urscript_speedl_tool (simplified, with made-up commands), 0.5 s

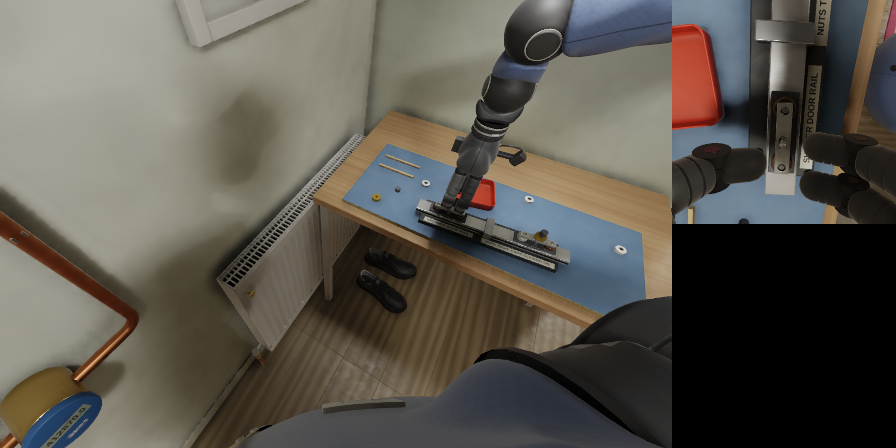R 291 502 482, 0 100 0, -46 0 -89, 24, tips 0 -24 159, 15 23 160, -15 23 160. Base. Camera 606, 1 78 62, 100 -1 0

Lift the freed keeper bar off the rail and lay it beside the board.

speedl(in_tool([0.000, 0.001, 0.069, 0.00, 0.00, -0.02]), a=5)
rq_move(214)
set_thumb([0.000, 0.000, 0.000])
set_index([0.000, 0.000, 0.000])
set_middle([0.000, 0.000, 0.000])
set_base([0.000, 0.000, -0.002])
